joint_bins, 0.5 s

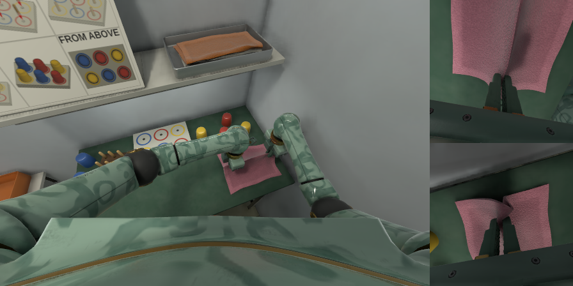R joints 19 11 -12 84 55 -121 125, 434 -249 64, 0 -1 -100, -95 -31 0, 8. L joints 46 -5 -79 65 72 -99 26, 377 -71 65, 1 0 -100, -96 -29 -1, 4. Torso joints 468. Base. Head 0 58. Camera 99 0 691, 53 0 -85, 0 -100 0

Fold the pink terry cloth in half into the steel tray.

119 125 139 175 147 94 149 13 138 142 127 180 140 84 175 0 128 128 128 128 128 128
